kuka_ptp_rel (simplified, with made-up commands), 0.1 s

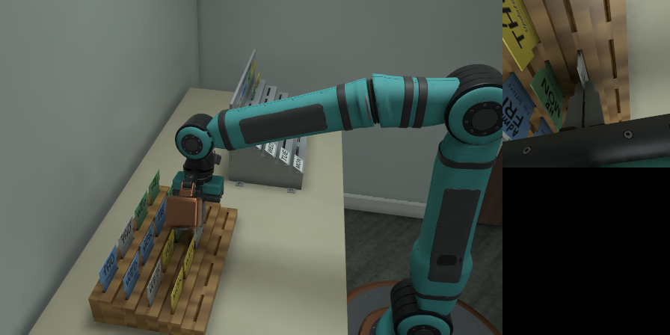R joints 5 1 110 8 70 -94, 644 -24 101, 1 13 -99, -100 6 0, 0. Base. Camera 473 739 812, 5 -82 -58, -99 -9 4

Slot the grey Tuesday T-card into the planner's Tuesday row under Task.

PTP_REL {A1 -0.01, A2 -0.13, A3 -0.39, A4 -0.02, A5 0.52, A6 0.09}
GRIP(0.5)
